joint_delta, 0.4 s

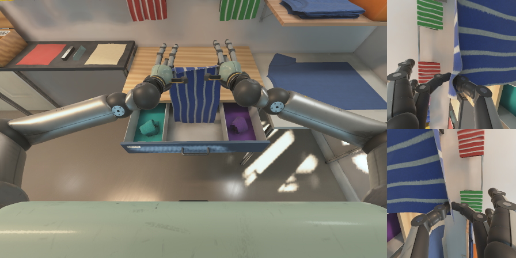R joints 58 50 -72 125 -1 -62 78, 652 -103 1096, 94 21 -26, 26 1 96, 0, tips 0 -8 143, 23 78 145, 0 4 143, -23 78 145. L joints 60 48 -77 124 6 -64 75, 649 89 1083, 94 -20 -27, -27 0 -96, 0, tips 0 7 142, 23 -78 145, 0 -5 144, -23 -78 145. Torso joints 739. Base. Head 0 57. Camera 124 0 1452, 54 0 -84, 0 -100 0

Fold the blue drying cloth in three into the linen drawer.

Rt500524486i500500500m500466475 L500500500500500500500500t500478487i500499500m500535474r500499500 B500500500 E500499
